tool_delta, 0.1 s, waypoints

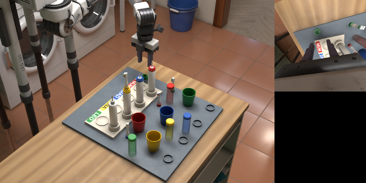R 27 1032 1374, 0 100 0, 80 0 -60, 41. Base. Camera 1151, 0 66 75, 100 1 0

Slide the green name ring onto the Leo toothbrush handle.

R517491560500501500500 B501500500
